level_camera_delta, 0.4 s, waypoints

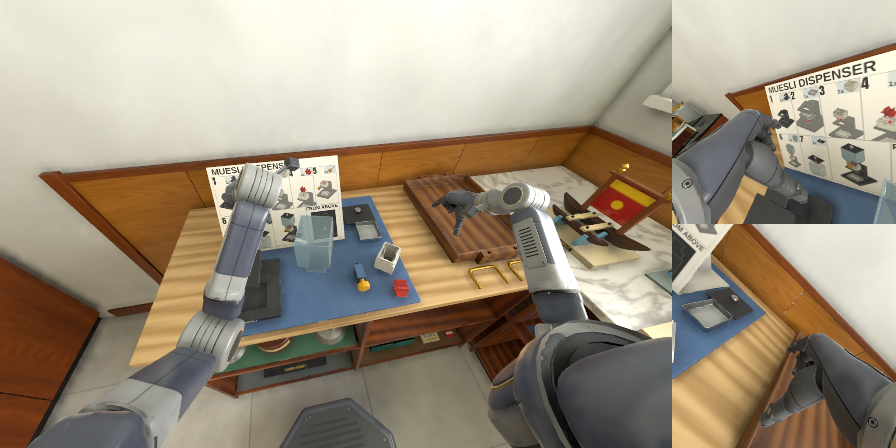R 354 504 523, -6 99 16, -35 -17 92, 72, tips 15 -12 123, 15 106 124, 6 44 75, -10 40 66, -21 39 60. L -226 410 468, -6 96 27, 74 23 -63, 72, tips 15 12 123, 15 -106 124, 6 -44 74, -10 -40 66, -21 -39 60. Base. Camera 654, 0 71 70, 100 0 0

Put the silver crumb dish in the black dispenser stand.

R500500500500500501499t500500500i500500500m500499501r500500500l500500501 L501499499500500500499t500500500i500500500m500500501l500500500 B517454370
